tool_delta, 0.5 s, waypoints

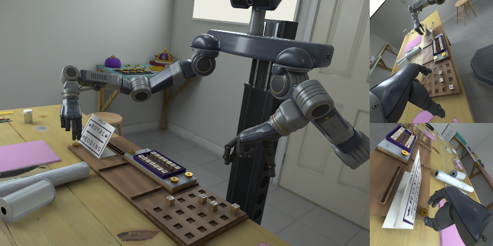R -376 468 1131, 0 100 0, 37 0 -93, 32, tips 15 23 124, 24 70 125, 6 70 125, -10 40 66, -22 39 59. L 207 345 737, 0 100 0, 87 0 -50, 96, tips 15 12 123, 23 -104 125, 6 -106 126, -10 -40 66, -21 -39 59. Base. Camera 530, 3 32 95, 99 -10 0

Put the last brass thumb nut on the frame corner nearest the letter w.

R500501507500500500501t500501500m500500500r500501499l500500500 L501498501500500498500t500495501i500502500m500503500r500500500l500500500 B500500500
